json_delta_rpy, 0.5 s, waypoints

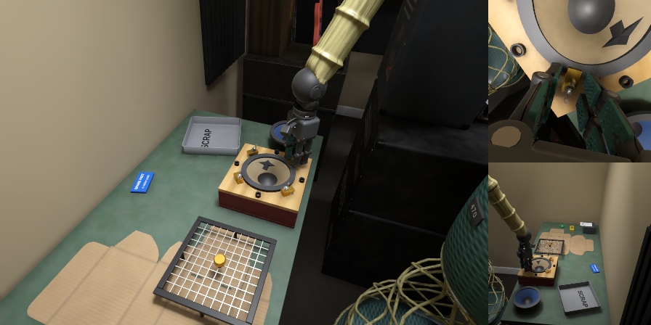R 582 -175 117, -1 0 -100, 75 -66 0, 31. Camera 487 486 644, 28 -70 -65, -92 -39 2

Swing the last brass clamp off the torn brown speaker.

{"arm": {"position": {"x": -0.1, "y": 0.7, "z": -5.0}, "rotation": {"roll": 0.2, "pitch": -0.2, "yaw": 42.6}, "grip": 0.14}}
